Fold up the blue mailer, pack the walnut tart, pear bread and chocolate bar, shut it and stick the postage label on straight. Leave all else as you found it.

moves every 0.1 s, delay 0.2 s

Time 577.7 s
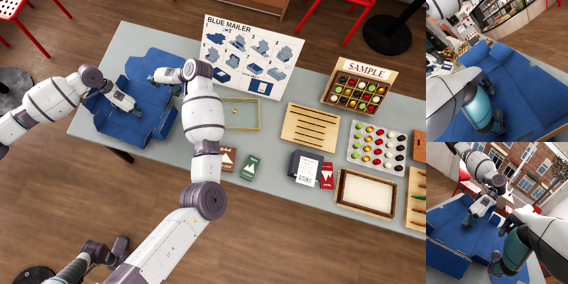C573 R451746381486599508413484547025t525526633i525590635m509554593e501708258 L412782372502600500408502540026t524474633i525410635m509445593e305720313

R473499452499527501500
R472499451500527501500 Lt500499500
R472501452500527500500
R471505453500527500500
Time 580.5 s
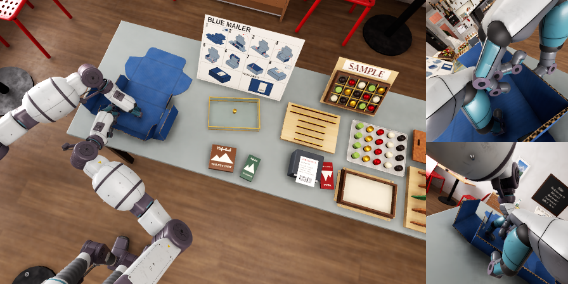C573 R396769359513590542526456586026t524525634i525589635m509554593e467752234 L412782372502600500408502540026t524474633i525410635m509445593e306720313

R507499516t500502499i499506501 L500517498
R507501514i499510502 L500517497
R503501505496500501500t500502498i498513502 Lt500500501
R498498493492500502500i498515503e500498505
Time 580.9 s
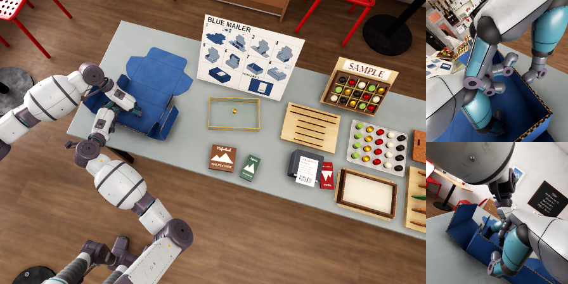C573 R398768363513587547525452584022t524526634i526581633m509554593e468752235 L412782372501600495409503541027t524474633i524408636m509445593e309719314

R494496484489501503500t500502499i498515503e498499504 Li498489505
R492495479488501503500i499511502e496501503 Lt500498499i499497501
R505491477491499503500i499505501e509499496 Lt500496499i500503499m500500497
R528484477494496501500i500496499e532493486 Lt501495499i501504499m500501496
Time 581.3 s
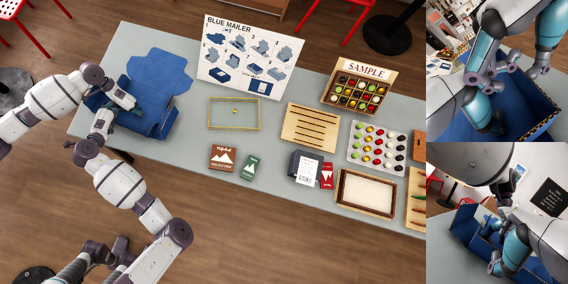C573 R396766358511592539526460588028t524527633i524595636m509554593e467751235 L412782372501600497408502540027t524474634i524409636m509445593e307720314

R546478478496488500500t500499500i501493499e548489472
R551477479495477499500t500499501i501493499e553488460 Li500504501m500500496
R551479485495470498500e562476464 Lm500500496
R551479495495468498500 Lm500500496
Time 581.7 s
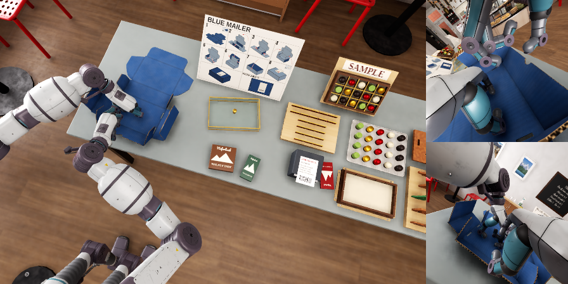C573 R410758347505594532511467594026t524527633i525592635m509554593e484748224 L413783372500600500408500539023t524472632i525411633m509446589e306720313

R547483512495468499500 Lt501498501i500500502m500500496
R540489529495470500500 Lt501499501i500499502m500500496
R534494539495472501500 Lt501501501m500499498
R531495541495473501500 Li499498502m500500501
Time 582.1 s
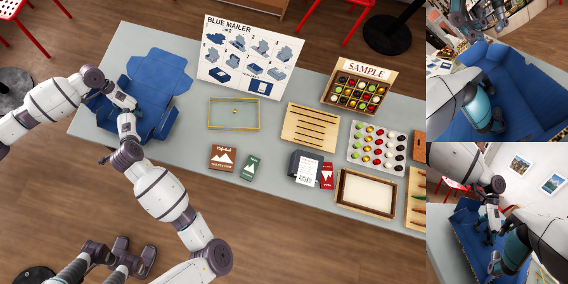C573 R429751350496596527468473591025t524526633i525590635m509554593e510728222 L413783372500600500408500539021t524471632i525412632m509446583e306720313

R531495541496474501500 Lm500500504
R530497542496474501500 Lt500502502m500500505
R528499542496474501500 Li499498503m500500504
R526501542496475500500 Lm500500503
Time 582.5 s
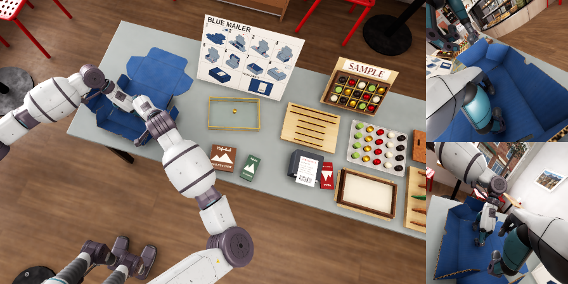C573 R440749363490597521440477577025t524526633i525590635m509554593e516711235 L412783372500600500408500539022t524471631i525412632m509446585e306720313

R524504541497476500500 Lm500500502
R522508540497477500500 Lm500500502
R520520536498481499500 Lm500500502
R519535532498488499500
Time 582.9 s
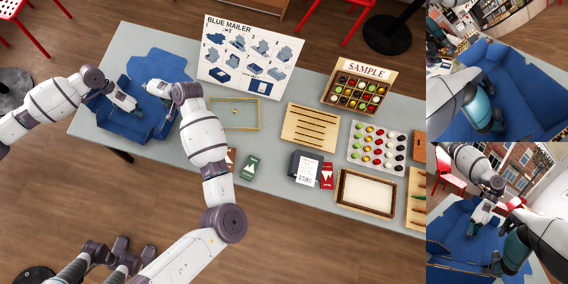C573 R452751381484598510415481548025t524526633i525590635m509554593e505705256 L413783372500600501408500539022t524471631i525412632m509446589e306720313

R514535521499494499500
R507519509 Lm500500501
R503505503500500498500
hold
